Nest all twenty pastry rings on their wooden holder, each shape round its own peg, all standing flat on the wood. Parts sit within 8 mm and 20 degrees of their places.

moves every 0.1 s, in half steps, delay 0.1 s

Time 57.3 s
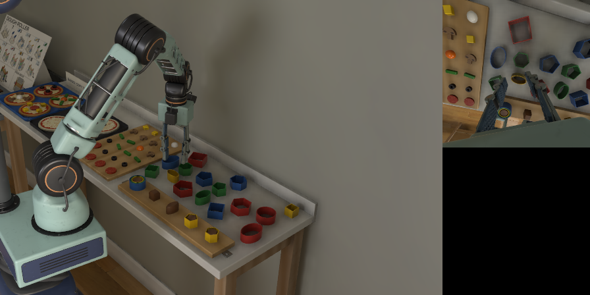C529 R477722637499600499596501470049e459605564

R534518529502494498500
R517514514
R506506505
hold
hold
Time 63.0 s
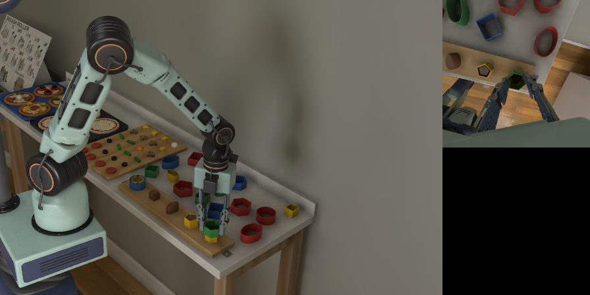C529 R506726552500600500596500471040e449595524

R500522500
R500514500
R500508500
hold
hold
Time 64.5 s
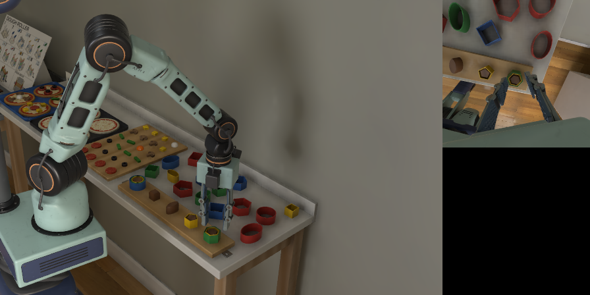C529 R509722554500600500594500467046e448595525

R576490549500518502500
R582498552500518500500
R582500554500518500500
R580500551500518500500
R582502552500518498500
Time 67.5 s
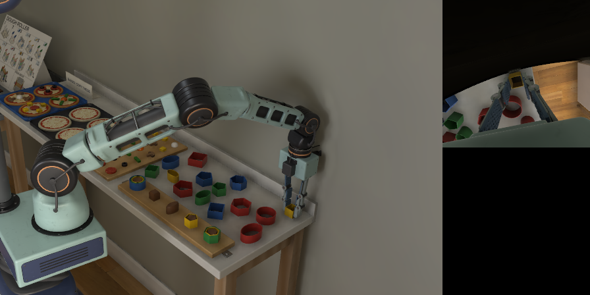C529 R564735589500600500569500428029e492636548

hold
R500500500500500500494
hold
hold
R500476500
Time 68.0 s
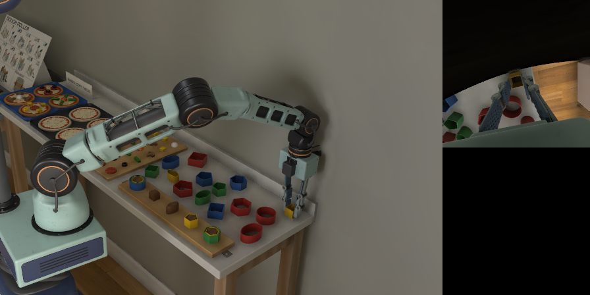C529 R564735589500600500569500428029e492636548

R496454500
R484446501
R468452503
R441456507
R415462508
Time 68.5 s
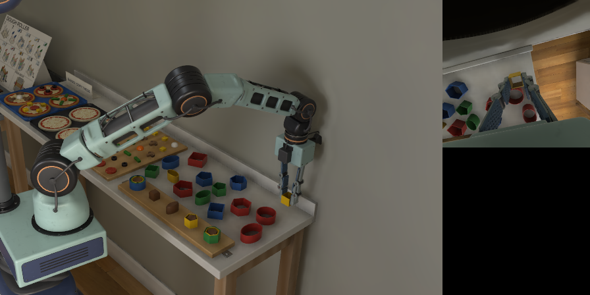C529 R559723589501600500569500428029e488628546

R403468509e443430481
R403472507e445438483
R403480507e445444489
R403488509
R405496510
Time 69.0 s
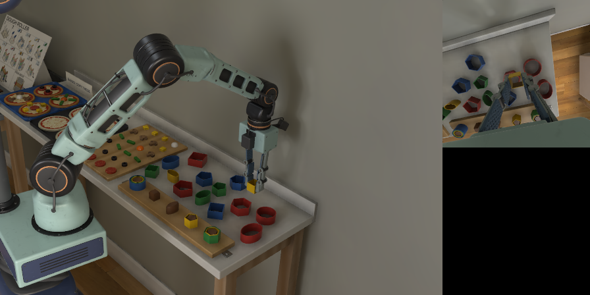C529 R533716592501600500569499428029e472609542

R405498510
R403500509500502502500
R405500508
R403500509
R405498508
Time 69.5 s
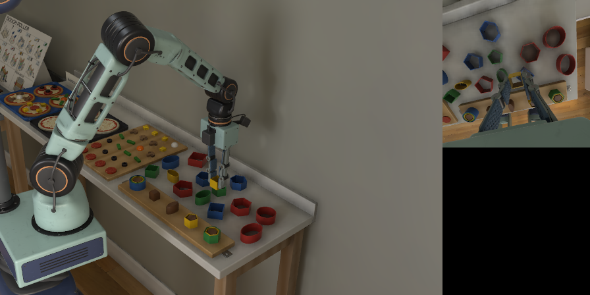C529 R506716594501600500568499427029e455598542

R403500507
R405500508
R405500510498500502500
R405504510
R409516508
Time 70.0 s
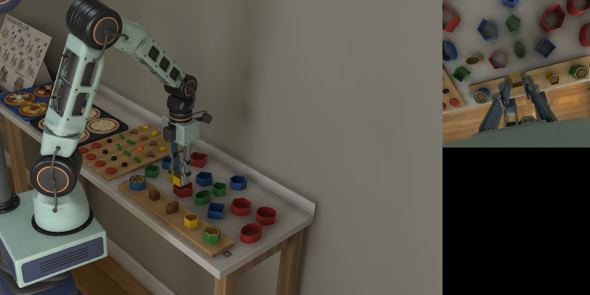C529 R479716597501600500568499427029e438590544

R417526507
R441530505
R466526503
R486516501
hold
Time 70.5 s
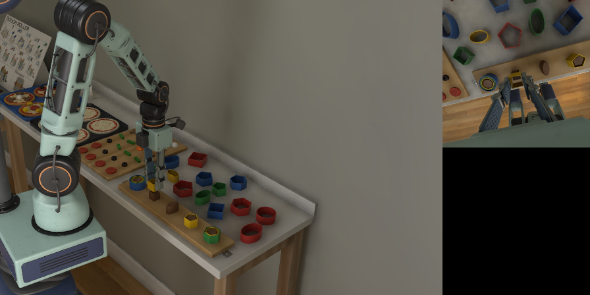C529 R463722598501600500569499427029e431589546

hold
hold
R502504500
R502508500
R502514500502500502500
R500522500
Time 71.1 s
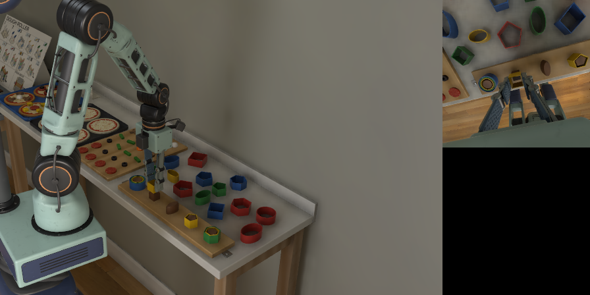C529 R463723598500600500568500427029e433589546

R500526498500500500500
R500526500e530510507
R500522500
R500516500
hold
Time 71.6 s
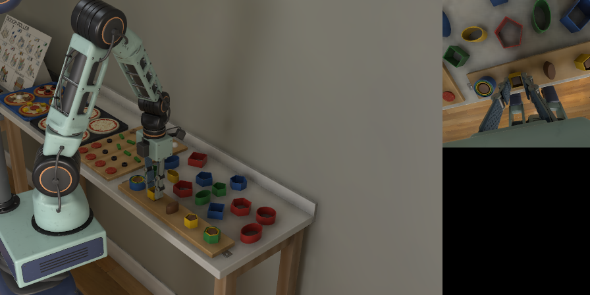C529 R463730598500600500568500427029e440592548

R500502500
hold
hold
R500500500500500500510
R500500500500500500506
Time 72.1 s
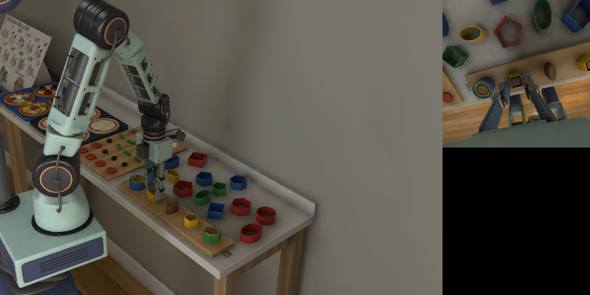C529 R463731598500600500568500427029e441592548

hold
hold
R500496500
R500478500
R504458502
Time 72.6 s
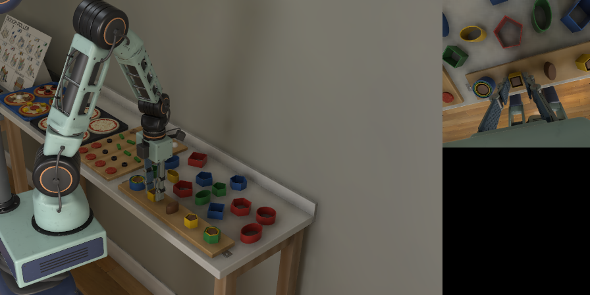C529 R463730598500600500569500427035e440592548

R516458505500498500500
R533472511500494500520
R560484519500490500500
R586488530500488500500
R597494533500488500500
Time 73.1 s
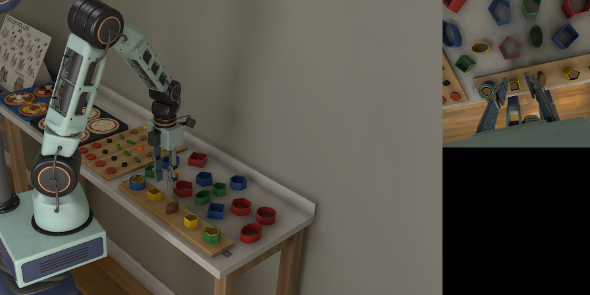C529 R473721602500600500572500431051e438591546

R597500533500490500500
R597500535500490498500e577540511
R597502533500488498500
R594510530500488498500
R586518530500490498500
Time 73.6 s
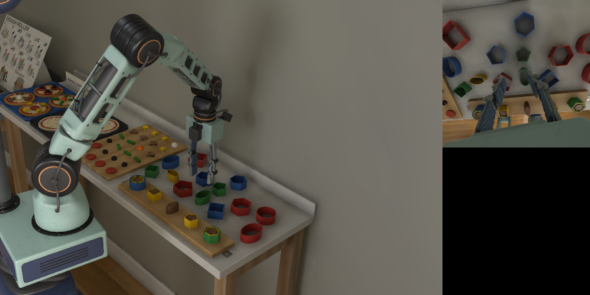C529 R500721610499600500580500439055e460601549

R560522521502492498500
R533518513502494498500
R514508505
R502502502500498498500
R500500500
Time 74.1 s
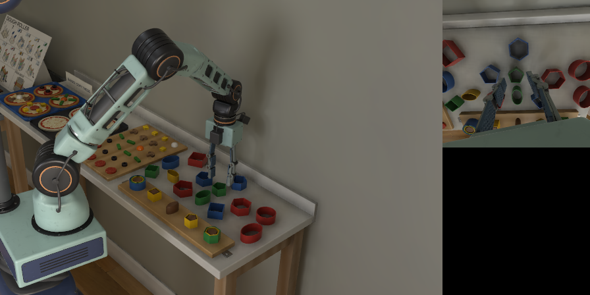C529 R512726615499600500583500444055e470610553

hold
R500502500
R500514498500502500500
R500526498
R500534498
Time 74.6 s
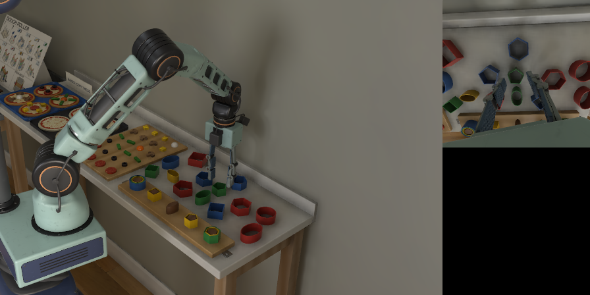C529 R512728614500600500583500444055e471610553

R498534500
R498528502
R500518500
hold
R500502500
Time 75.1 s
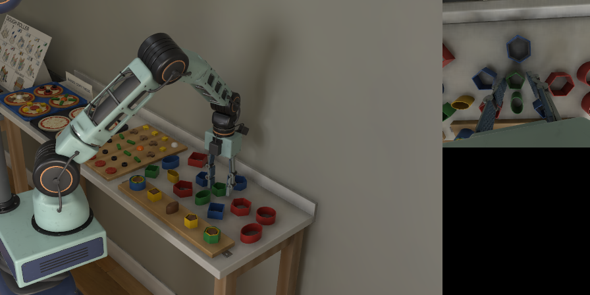C529 R512735614500600500583500444055e473613555

R500502500500500500484
hold
hold
hold
hold
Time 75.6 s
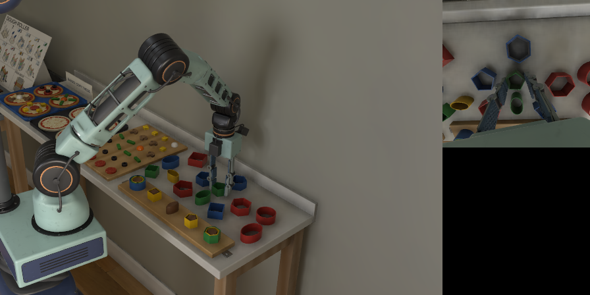C529 R512735614500600500583500444043e473613555

R500500500500500500494
hold
hold
R500476500
R500454498
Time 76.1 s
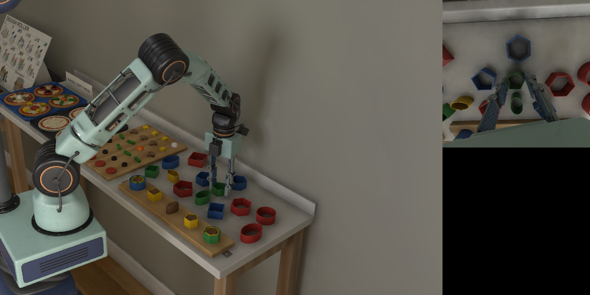C529 R512735614500600500583500444042e473613555

R493448485
R487456469500498500500
R475462442500496500500e460460452
R465468415500494500500
R460476404500494500500
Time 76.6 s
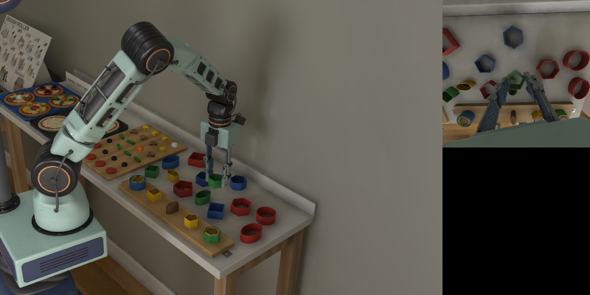C529 R508722604501600500584500446042e465605547

R458482404500496502500
R460492406498496502500
R462500406498494502500
R462508410
R465514415498496502500
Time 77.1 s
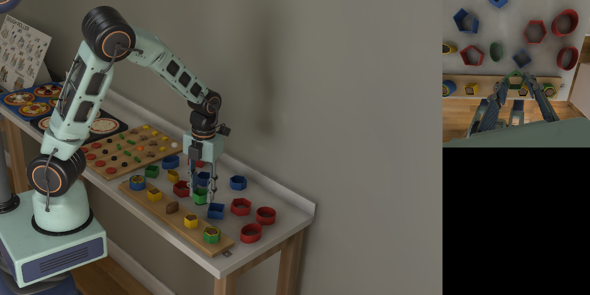C529 R497719578501600501587500450042e447593535

R475516442
R487514469498496500500
R495508488
R498502496
hold
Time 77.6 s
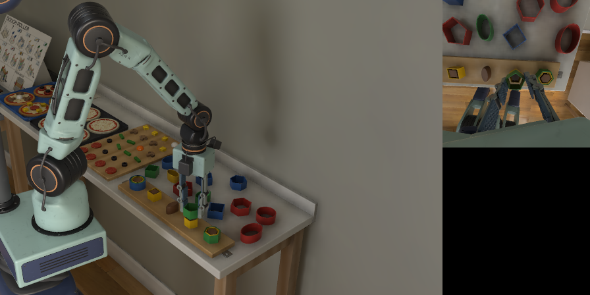C529 R492723567500600500588500452042e439591533

hold
R500504500500502502500
R500510500
R502516500
R500522500
R500528502
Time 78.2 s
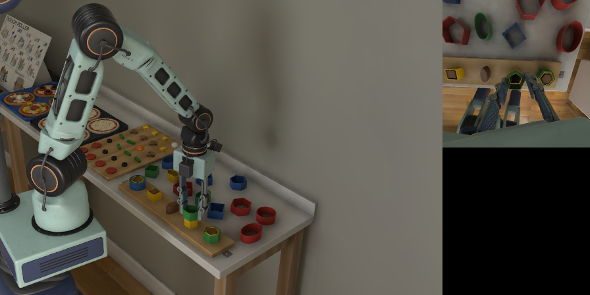C529 R492725567499600500587500451042e442592533

R500528500
R500522500
R500516500
hold
hold
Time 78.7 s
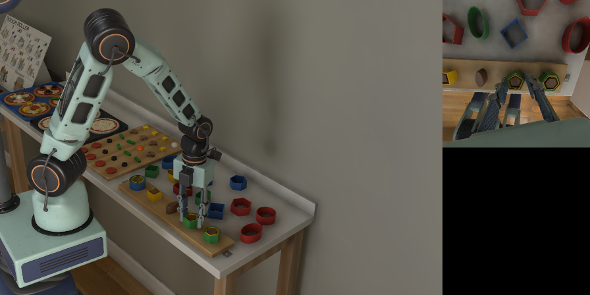C529 R492731567499600500587500452043e448594532

R500502500502500500510
R500502500502500500506
hold
hold
R500496500
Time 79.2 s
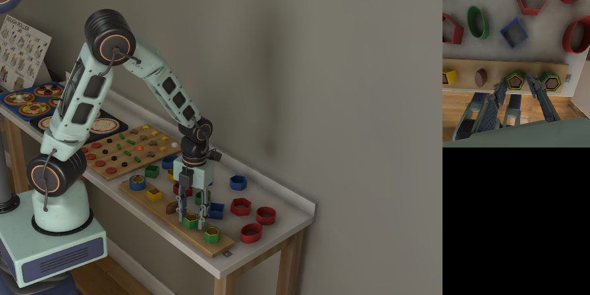C529 R492731567499600500587501452049e448594532

R500478500
R504458502500502498500
R516456505498510500500
R535468509500518500519e504502496
R569482518500526500500e543518492
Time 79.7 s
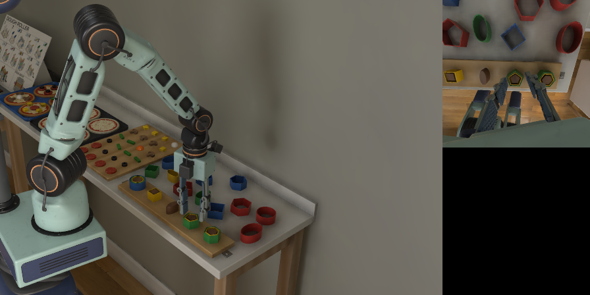C529 R493724567500600500586500449049e442592533

R594488527500530500500
R603494533500532502500
R606498532500532500500
R606500530500530498500
R606502530500530498500
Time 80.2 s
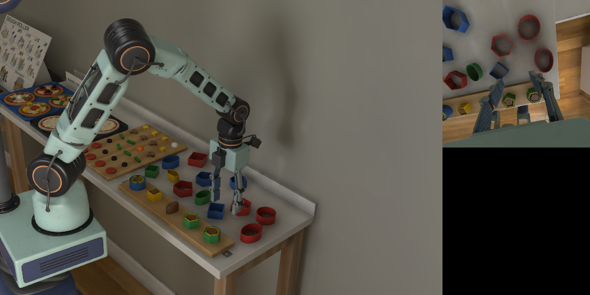C529 R518721574499600500568501427068e460600533

R602512531500532498500
R592520528500530498500
R564522520500524498500
R537520509500518498500
R516510503500510496500
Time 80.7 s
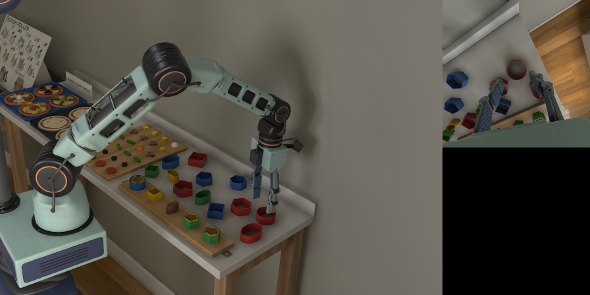C529 R543725581499600499546500411068e477614540

hold
hold
hold
R500514500502500500500e509508491
R500528498
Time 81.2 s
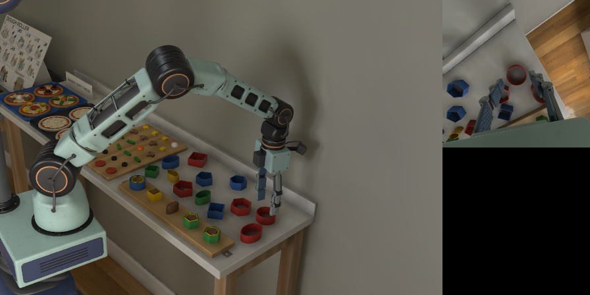C529 R545726582500600500542500409068e478615541

R500534498
R500532500
R500526500
R500518500
R500510500
